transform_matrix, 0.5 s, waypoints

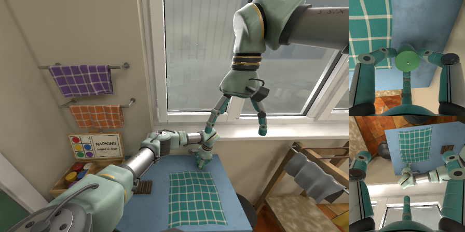R 446 82 477, 0 0 -100, 0 100 0, 142, tips 0 -82 147, 71 41 147, -71 41 147. L 627 201 41, 5 13 -99, 34 93 14, 47, tips 0 32 146, 27 -16 145, -27 -16 145. Base. Head 34 28. Camera 103 53 659, 73 49 -47, 56 -83 0
right matrix: -1.000 0.002 -0.003 0.446 0.002 1.000 -0.001 0.082 0.003 -0.001 -1.000 0.477; gripper: 0.142; thumb: 0.000 -0.082 0.147; index: 0.071 0.041 0.147; middle: -0.071 0.041 0.147
left matrix: -0.940 0.339 0.045 0.627 0.342 0.930 0.134 0.201 0.003 0.141 -0.990 0.041; gripper: 0.047; thumb: 0.000 0.032 0.146; index: 0.027 -0.016 0.145; middle: -0.027 -0.016 0.145
base: 0.000 0.000 0.000
head: 0.593 0.486

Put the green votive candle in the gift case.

right matrix: -1.000 0.002 -0.001 0.445 0.002 1.000 0.000 0.082 0.001 0.000 -1.000 0.477
left matrix: -0.939 0.340 0.044 0.625 0.343 0.930 0.129 0.200 0.003 0.136 -0.991 0.045; gripper: 0.029; thumb: 0.000 0.022 0.143; index: 0.015 -0.009 0.141; middle: -0.015 -0.009 0.141
base: 0.000 0.000 -0.001
